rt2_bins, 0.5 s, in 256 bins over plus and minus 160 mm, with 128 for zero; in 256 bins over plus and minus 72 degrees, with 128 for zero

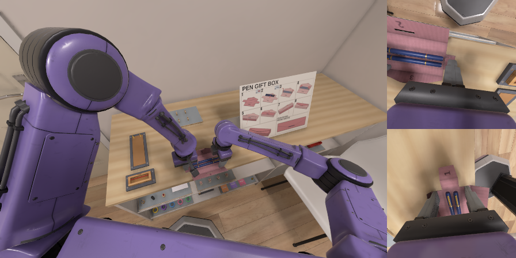R 444 -67 793, 0 0 -100, -91 -42 0, 62. L 376 82 801, 0 0 -100, -41 91 0, 0. Base. Head 8 52. Camera 123 10 1412, 61 9 -79, 14 -99 0

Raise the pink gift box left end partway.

0 128 128 128 128 128 128 87 122 142 127 128 128 128 255 128 128 128 128 128
